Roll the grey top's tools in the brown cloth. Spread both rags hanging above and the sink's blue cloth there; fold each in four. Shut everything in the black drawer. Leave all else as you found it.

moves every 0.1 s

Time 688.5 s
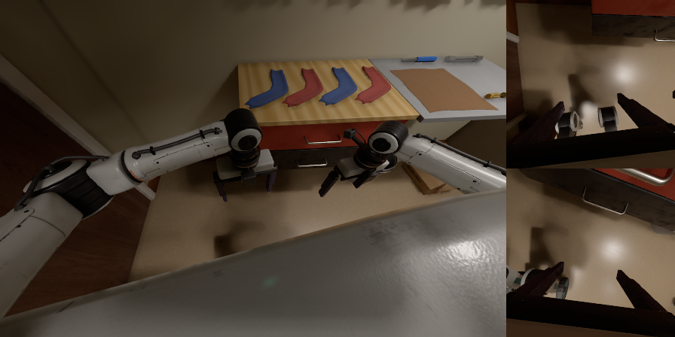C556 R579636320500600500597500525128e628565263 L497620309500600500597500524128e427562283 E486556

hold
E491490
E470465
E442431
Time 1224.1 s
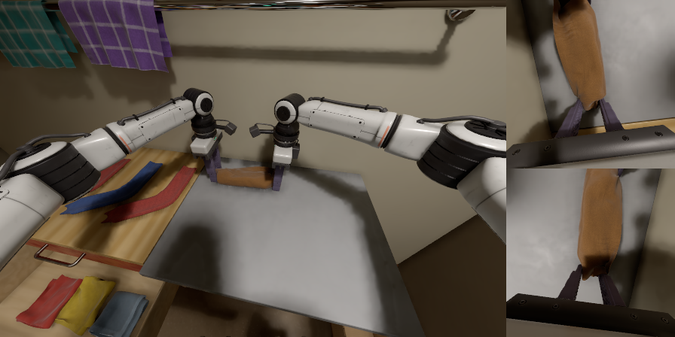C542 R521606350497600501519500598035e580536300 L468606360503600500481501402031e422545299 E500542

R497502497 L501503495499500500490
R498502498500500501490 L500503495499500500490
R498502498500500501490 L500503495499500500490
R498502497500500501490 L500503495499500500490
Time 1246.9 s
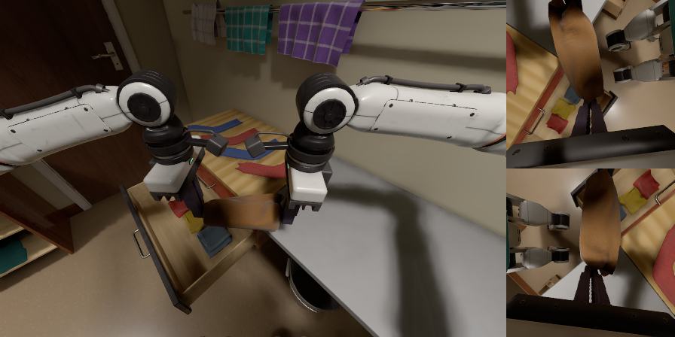C542 R521586303496600500509500600005e597525292 L470586308504600499491500400005e396535288 E500542

B500500509
B500500509
B500500509
B500500508
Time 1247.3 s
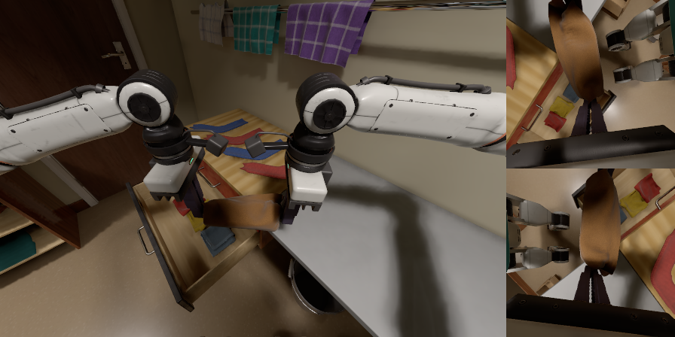C542 R521586303496600500509500600005e597525292 L470586308504600499491500400005e396535288 E500542

B500500508
B500500508
B500500508
B500500508
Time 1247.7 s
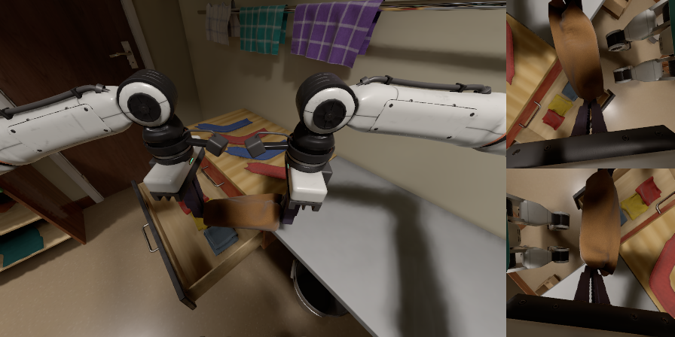C542 R521586303496600500509500600005e597525292 L470586308504600499491500400005e396535288 E500542

B500500507
B500500506
B500500506
B500500506
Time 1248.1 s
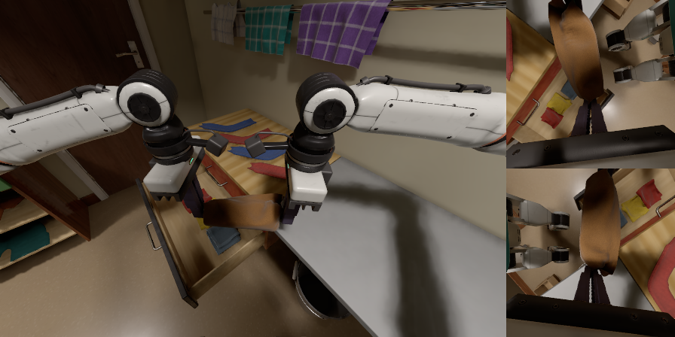C542 R521586303496600500509500600005e597525292 L470586308504600499491500400005e396535288 E500542

B500500506
B500500505
B500500504
B500500504
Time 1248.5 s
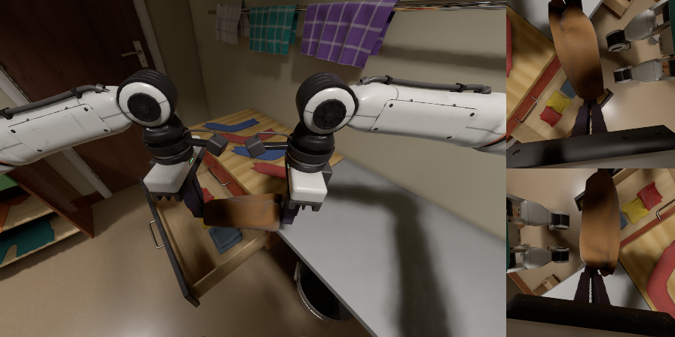C542 R521586303496600500509500600005e597525292 L470586308504600499491500400005e396535288 E500542

B500500504
hold
B500500502
hold
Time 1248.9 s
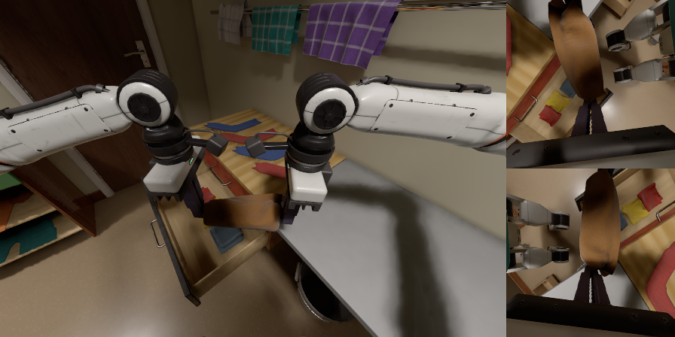C542 R521586303496600500509500600005e597525292 L470586308504600499491500400005e396535288 E500542

hold
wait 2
B500500501
B500500503
B500500503
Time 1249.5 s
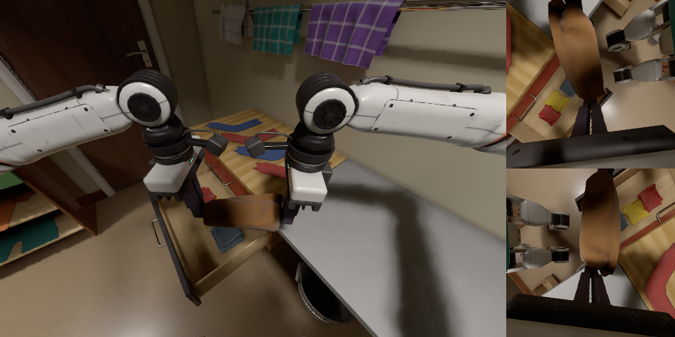C542 R521586303496600500509500600005e597525292 L470586308504600499491500400005e397535288 E500542

B500500503
B500500504
B500500505
B500500505
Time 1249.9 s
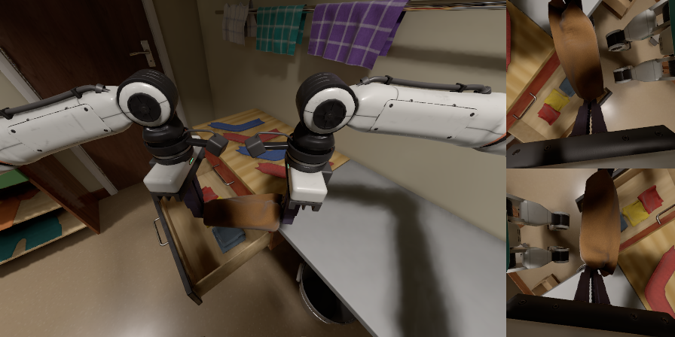C542 R521586303496600500509500600005e597525292 L470586308504600499491500400005e397535288 E500542

B500500505
B500500506
B500500506
B500500507
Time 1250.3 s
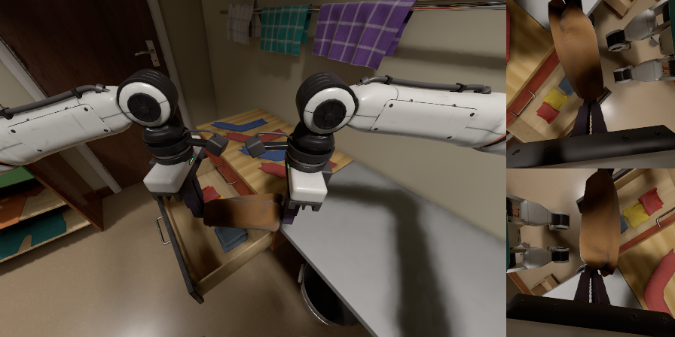C542 R521586303496600500509500600005e597525292 L470586308504600499491500400005e397535288 E500542

B500500507
B500500507
B500500508
B500500508
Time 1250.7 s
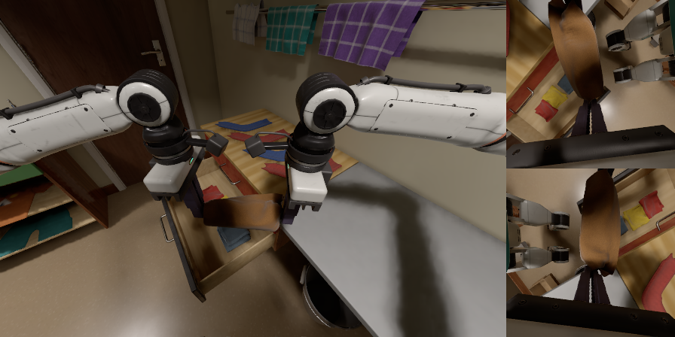C542 R521586303496600500509500600005e597525292 L470586308504600499491500400005e397535288 E500542

B500500508
B500500509
B500500509
B500500509
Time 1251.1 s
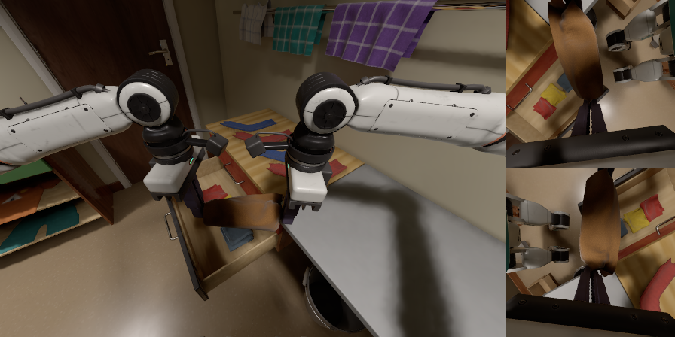C542 R521586303496600500509500600005e598525292 L470586308504600499491500400005e397535288 E500542

B500500509
B500500509
B500500508
B500500508
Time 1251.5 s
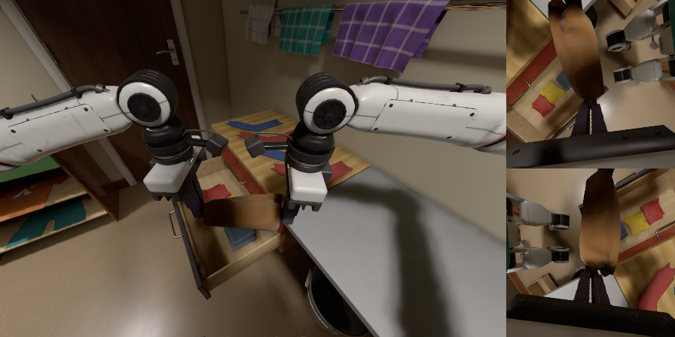C542 R521586303496600500509500600005e597525292 L470586308504600499491500400005e397535288 E500542

B500500508
B500500508
B500500508
B500500508
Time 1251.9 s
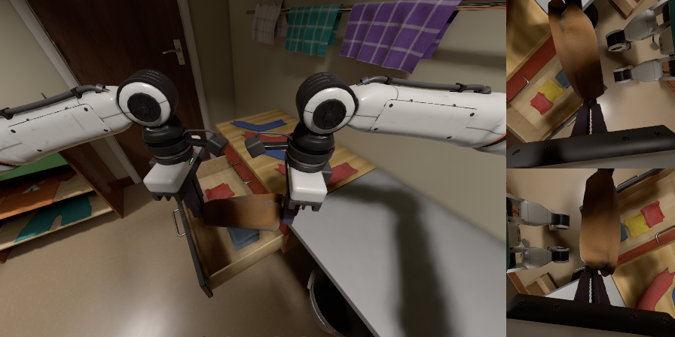C542 R521586303496600500509500600005e597525292 L470586308504600499491500400005e397535288 E500542

B500500507
B500500507
B500500506
B500500506
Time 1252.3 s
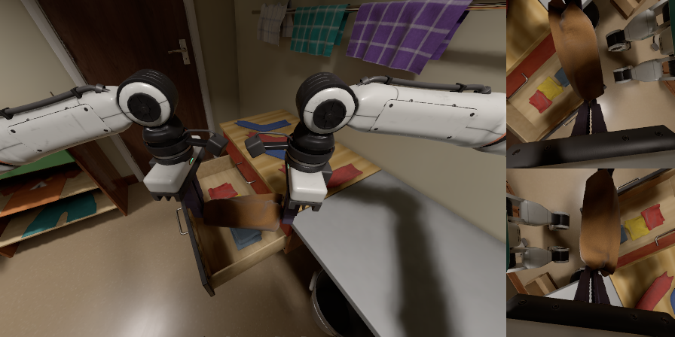C542 R521586303496600500509500600005e597525292 L470586308504600499491500400005e397535288 E500542

B500500505
B500500505
B500500505
B500500504
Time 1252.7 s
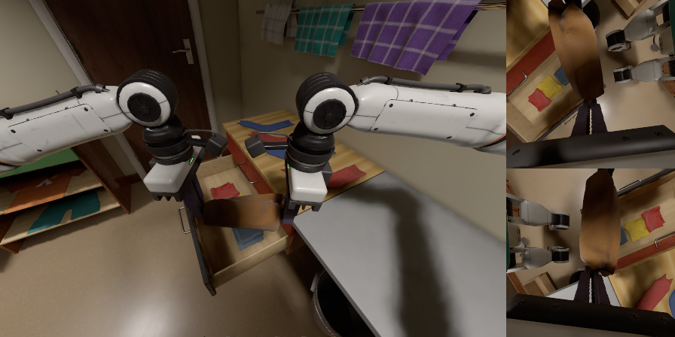C542 R521586303496600500509500600005e597525292 L470586308504600499491500400005e397535288 E500542

B500500503
B500500502
B500500502
hold
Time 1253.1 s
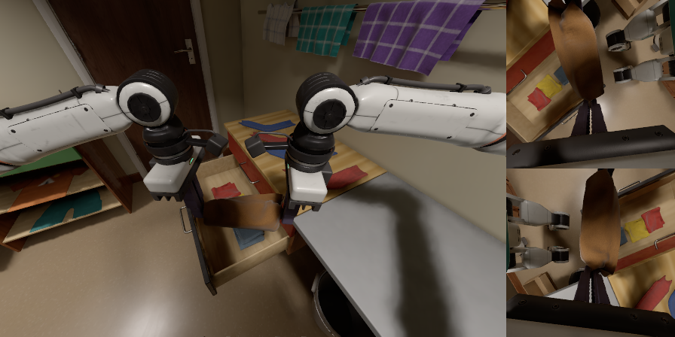C542 R521586303496600500509500600005e597525292 L470586308504600499491500400005e396535288 E500542

hold
B500500501
hold
B500500503
B500500504
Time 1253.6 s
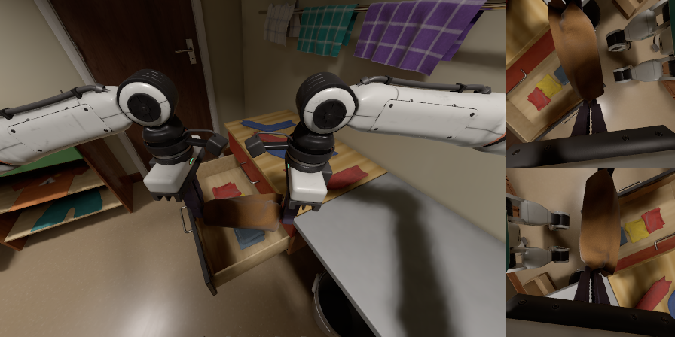C542 R521586303496600500509500600005e597525292 L470586308504600499491500400005e396535288 E500542

B500500506
B500500506
B500500507
B500500508
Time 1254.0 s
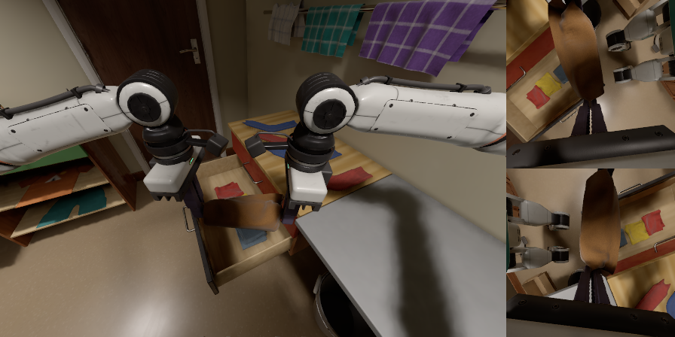C542 R521586303496600500509500600005e597525292 L470586308504600499491500400005e396535288 E500542

B500500508
B500500508
B500500508
B500500508
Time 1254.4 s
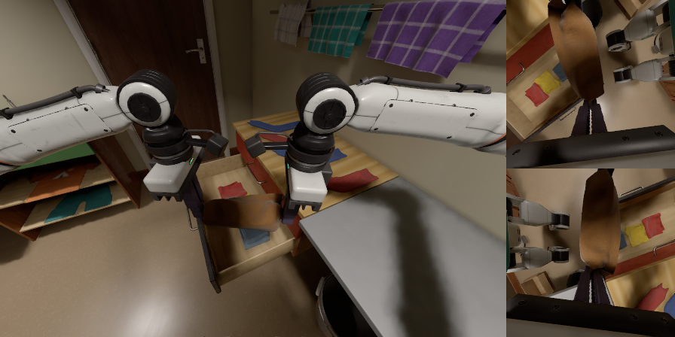C542 R521586303496600500509500600005e597525292 L470586308504600499491500400005e396535288 E500542

B500500507
B500500506
B500500504
B500500503
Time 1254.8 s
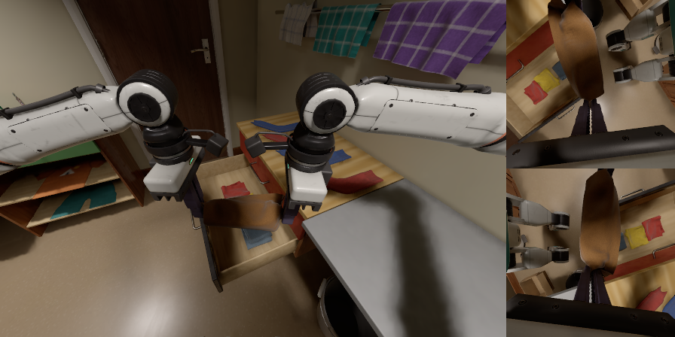C542 R521586303496600500509500600005e597525292 L470586308504600499491500400005e396535288 E500542

B500500502
B501500501
B510500501
B525500501
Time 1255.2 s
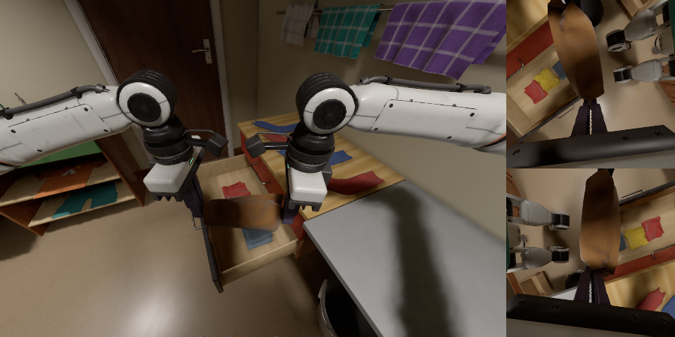C542 R521585304496600501509500600005e597525293 L470585308504600500491500400005e396535289 E500542

B539500500
B545500500
B541500501
B529500501
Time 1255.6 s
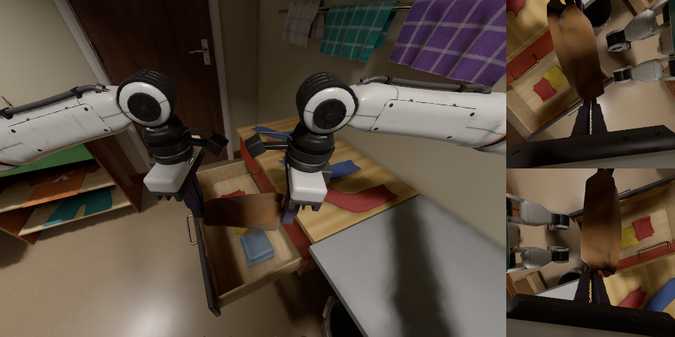C542 R521586303496600500509500600005e597525292 L470586308504600499491500400005e396534288 E500542

B512500500
hold
hold
hold
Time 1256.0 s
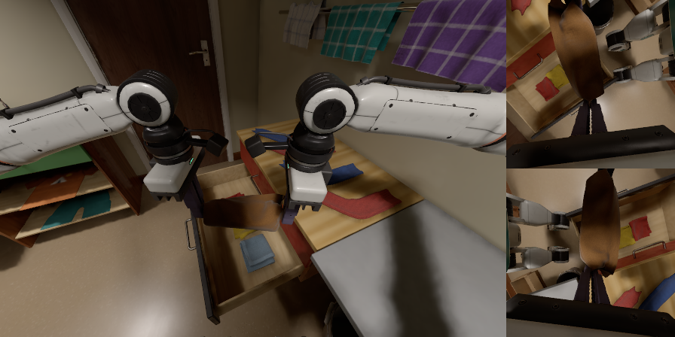C542 R521586304496600500509500600005e597525292 L470586308504600500491500400005e396535288 E500542

hold
hold
hold
hold
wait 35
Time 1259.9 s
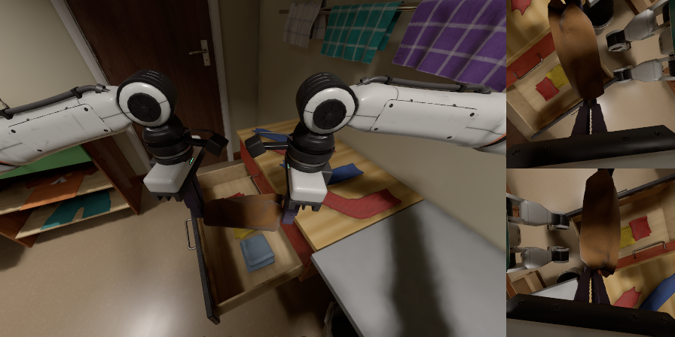C542 R521586303496600500509500600005e597525292 L470586308504600499491500400005e396535288 E500542

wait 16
R500500500 L500500500
R498502499500502500500 L499502502500502500500
R496505498500504501500 L498505505500504501500
R494508497500505501500 L496508508500505501500
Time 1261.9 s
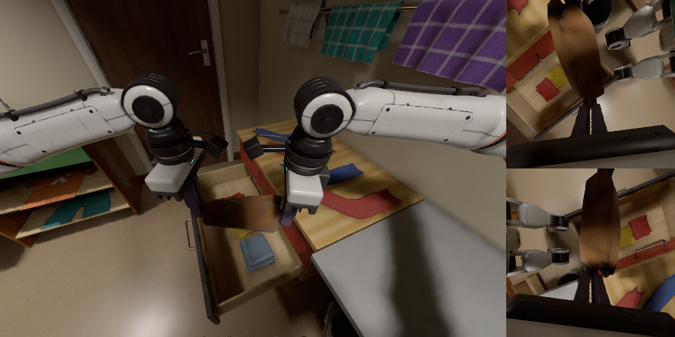C542 R520587303496600500513500599005e597526292 L469587309503600499487500401005e397535288 E500542

R493509497500507501500 L496509509501507501500
R491511496501508501500 L495511511501508501500
R490512496501509501500 L495512512500509501500
R490512496500510502500 L495513512500509501500
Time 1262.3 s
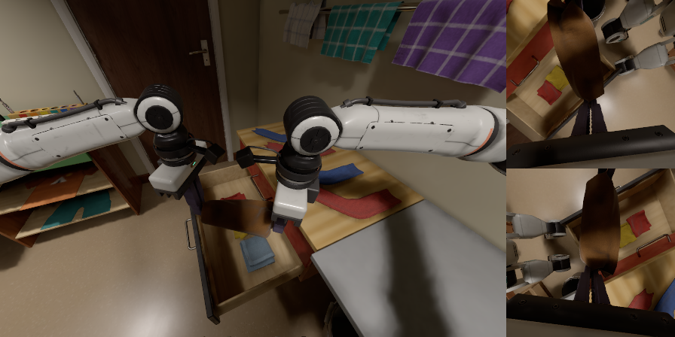C542 R516592301495600502526500597005e594528294 L467592314501600499474499403005e397537288 E500542

R490512496500510502500 L495512513501509501500
R490513496501509502500 L495512513501510501500
R490513496501509501500 L495513512501510501500
R489513496500510502500 L496513511501510502500
